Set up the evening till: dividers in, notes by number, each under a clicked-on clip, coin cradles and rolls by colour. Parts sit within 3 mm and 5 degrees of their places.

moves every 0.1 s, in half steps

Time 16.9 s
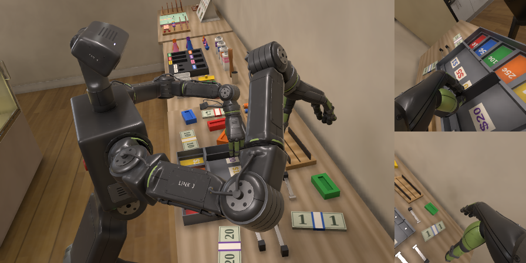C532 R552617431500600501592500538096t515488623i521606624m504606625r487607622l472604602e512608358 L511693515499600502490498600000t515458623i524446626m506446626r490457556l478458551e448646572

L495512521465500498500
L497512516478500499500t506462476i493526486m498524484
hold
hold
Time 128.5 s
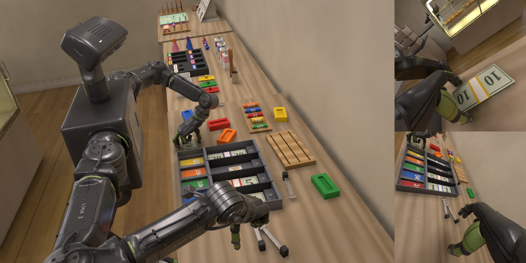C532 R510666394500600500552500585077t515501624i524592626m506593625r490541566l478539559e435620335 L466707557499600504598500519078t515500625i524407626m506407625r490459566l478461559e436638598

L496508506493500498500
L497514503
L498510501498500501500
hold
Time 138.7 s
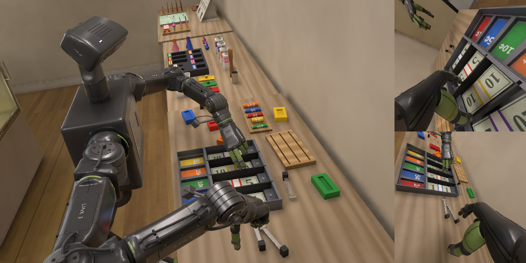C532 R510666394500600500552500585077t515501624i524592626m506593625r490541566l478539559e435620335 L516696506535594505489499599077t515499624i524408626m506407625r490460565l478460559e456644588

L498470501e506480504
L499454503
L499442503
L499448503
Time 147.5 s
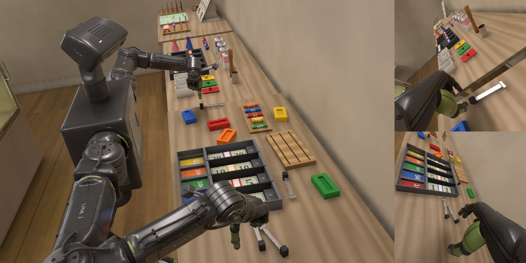C532 R510666395500600500552500585077t515501624i524592626m506593625r490541566l478539559e435620335 L480691640500600500511500401015t515475625i515432626m507457575r490460567l479461560e409622603

hold
L499498498
hold
hold
L499498498
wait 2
L502514499500502500500
L504534499500504500500
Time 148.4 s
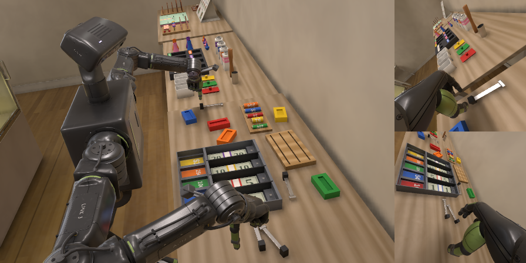C532 R510666395500600500552500585077t515501624i524592626m506593625r490541566l478539559e435620335 L480693640500600500510500400015t515475625i515432626m507457575r490460567l479461560e410622603

L502550499500504500500
L500556500500504500500
L500548500
L500534500
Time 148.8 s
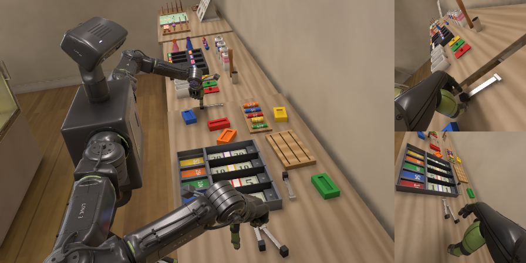C532 R510666395500600500552500585077t515501624i524592626m506593625r490541566l478539559e435620335 L480703640500600500507500400015t515475625i515432626m507457575r490460567l479461560e413625603

L499514498
L499502498
hold
Lt500494500i500506500
hold
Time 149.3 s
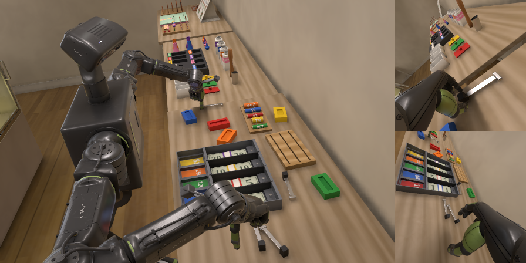C532 R510666395500600500552500585077t515501624i524592626m506593625r490541566l478539559e435620335 L480705640500600500507500400014t515474625i515433626m507457575r490460567l479461560e413626603

Lt500494500i500507500
Lt500495500i501507500
Lt500495500i501507500
Lt501496498i501505498m500500499r500500499
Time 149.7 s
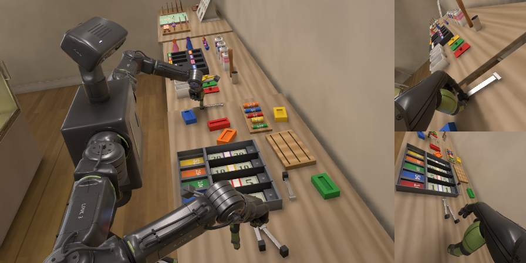C532 R510666395500600500552500585077t515501624i524592626m506593625r490541566l478539559e435620335 L480705640500600500507500400006t515469625i515439627m507457575r490460567l479461560e413626603

Lt501489496i502511496m500500497r500500497l500499498
Lt502482493i503517493l501500497
Lt502480493i503518493m500500497r500500497l501500497
Li503519493m500500497r500500497l501499497
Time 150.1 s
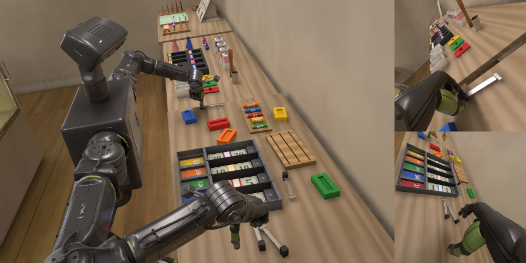C532 R510666395500600500552500585077t515501624i524592626m506593625r490541566l478539559e435620335 L480705640500600500507500400004t515467624i516440626m507457572r490460564l479461557e413626603

Lt502482494m500500497r500500497l501500497
Lm500500497r500500497l500500498
Lm500500497r500500497l500500498
L499496498
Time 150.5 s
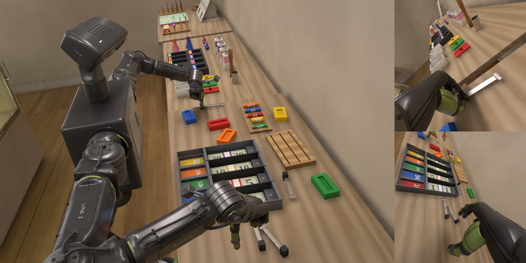C532 R510666395500600500552500585077t515501624i524592626m506593625r490541566l478539559e435620335 L480705640500600500507500400004t515468624i516440626m507456568r490460560l479461554e413626603

L499482498m500500497r500499497l500499498
L498462501
L500438500m500500497l500499498
L501422496500502500500r499499499
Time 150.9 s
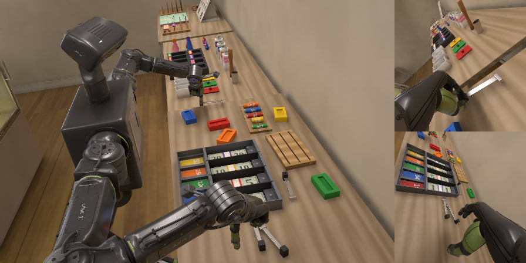C532 R510666395500600500552500585077t515501624i524592626m506593625r490541566l478539559e435620335 L480698640500600500507500400004t515468624i516440626m507456565r491459557l479460552e411623603

L507426483500512500500
L511442471500524500500m500499498r499499499l500499499
L517466460500532500500
L520488455500536500500
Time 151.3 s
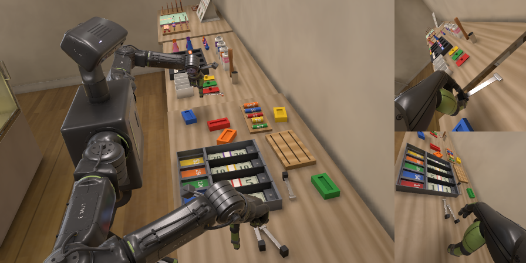C532 R510666395500600500552500585077t515501624i524592626m506593625r490541566l478539559e435620335 L483686635500600500492500400005t515468624i516440626m507455563r490458556l478459551e407619602

L519500453500536500500r500498499
L519502453500536500500
L520502455500538500500
L520500455499538498500
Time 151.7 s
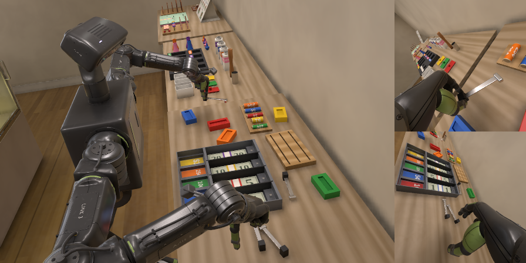C532 R510666395500600500552500585077t515501624i524592626m506593625r490541566l478539559e435620335 L487687625499600501465500406005t515468624i516440626m507455563r490457556l478458551e405618602

L519500453499536498500
L519500453500536500500
L519500453500538500500
L522500454499538498500
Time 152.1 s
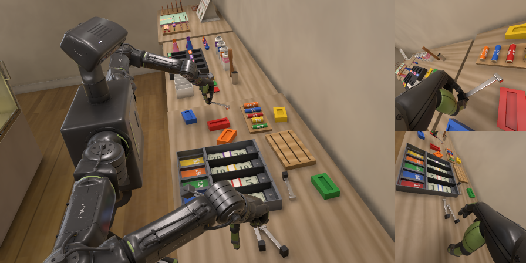C532 R510666395500600500552500585077t515501624i524592626m506593625r490541566l478539559e435620335 L492687615500600501440500420005t515468624i516440626m507455563r490457556l478458551e404617602

L522500454497538499500
L520500455498536501500
L519500453500536500500
L519500453500538500500
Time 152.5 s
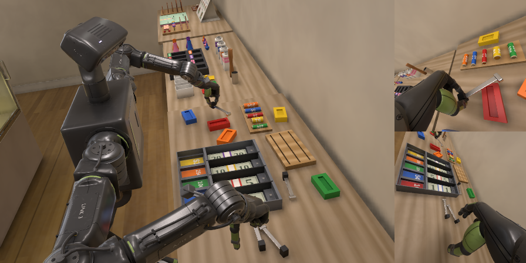C532 R510666395500600500552500585077t515501624i524592626m506593625r490541566l478539559e435620335 L497687604500600500420500440005t515468624i516440626m507455563r490457556l478458551e405617602

L520500455500536500500
L520500455499536498500
L519500453499538498500
L519500453499538498500
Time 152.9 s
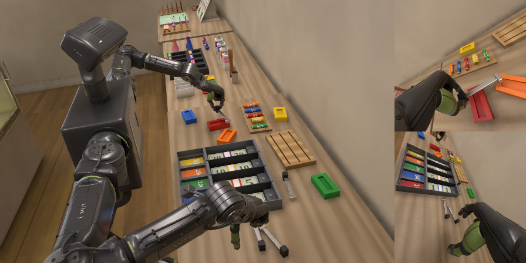C532 R510666395500600500552500585077t515501624i524592626m506593625r490541566l478539559e435620335 L501688595500600501407500465005t515468624i516440626m507455563r490457556l478458551e407619602

L519500453500536500500
L520500455498536501500
L522500454498538501500
L520500455499538498500
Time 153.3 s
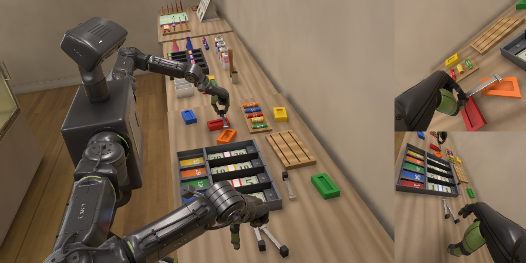C532 R510666394500600500552500585077t515501624i524592626m506593625r490541566l478539559e435620335 L506688584500600500400500492005t515468624i516440626m507455563r490457556l478458551e411622603

L519500453499536498500
L519500453500536500500
L520500455500536500500
L520500455500538500500
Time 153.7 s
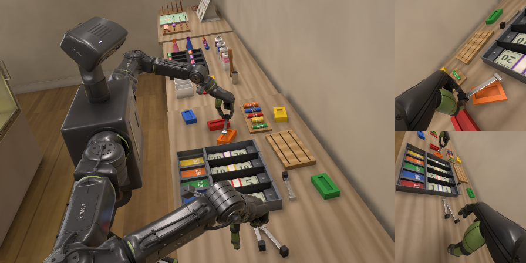C532 R510666394500600500552500585077t515501624i524592626m506593625r490541566l478539559e435620335 L510689574500600500402500519005t515468624i516440626m507455563r490457556l478458551e416627603

L520500455499538498500
L519500453499536498500e539514497
L517500453500536500500e538518495
L520498455500538500500e544520493
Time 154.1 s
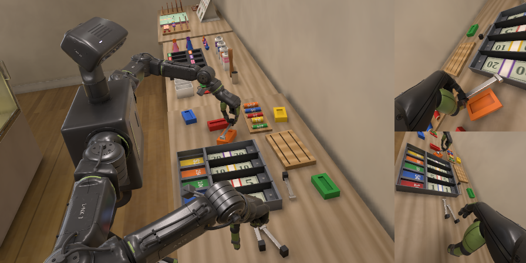C532 R510666394500600500552500585077t515501624i524592626m506593625r490541566l478539559e435620335 L515689564501600500411500546005t515468624i516440626m507455563r490457556l478458551e424631602

L518502455500538500500e542522492
L520500455499536498500
L517500453500536500500
L519498453500538500500
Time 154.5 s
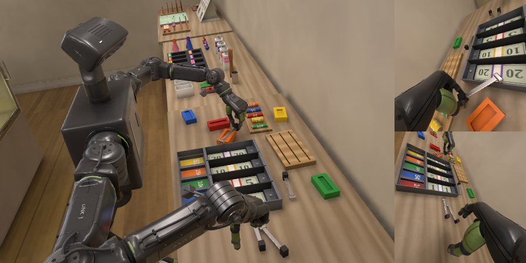C532 R510666394500600500552500585077t515501624i524592626m506593625r490541566l478539559e435620335 L520690554500600500428500569005t515468624i516440626m507455563r490457556l478458551e434636599

L520500455500538500500
L518500455500536500500
L517500453500536500500
L517500453499536498500
